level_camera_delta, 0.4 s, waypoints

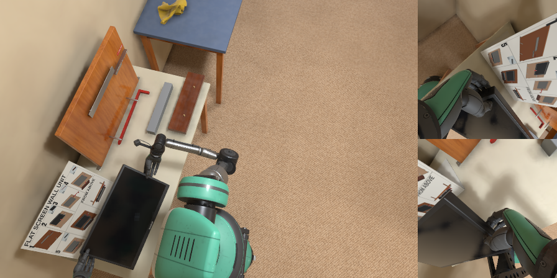R -340 1421 348, -22 40 -89, -30 84 45, 23, tips 13 43 122, 21 79 125, 4 82 126, -13 80 121, -28 76 110. L -582 1389 -12, 9 32 94, 43 -87 25, 24, tips 8 -29 123, 22 -67 125, 4 -69 127, -13 -74 123, -27 -75 109. Base. Camera 2302, -2 93 36, 100 2 0

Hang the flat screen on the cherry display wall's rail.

R500498500500501499485t509523489i500479496m500485496r500492499l500500500 L502498500498499498485t518467486i499517494m500517493r500512496l496506500 B499489500
